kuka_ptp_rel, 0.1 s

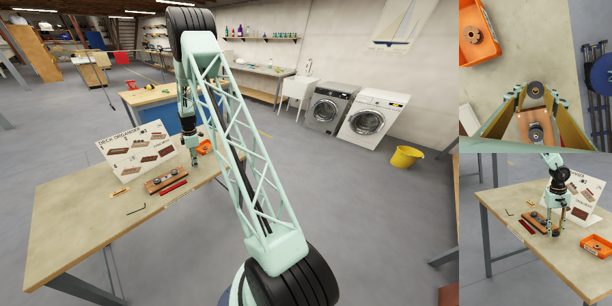R joints 15 47 99 0 33 -86, 811 -211 61, 1 0 -100, -94 34 -1, 45. Torso joints 166. Base. Camera 44 151 769, 59 -53 -61, -67 -74 0

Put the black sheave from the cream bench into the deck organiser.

PTP_REL {A1 -1.29, A2 -0.27, A3 -0.20, A4 0.20, A5 0.69, A6 -1.21}
GRIP(35.8)
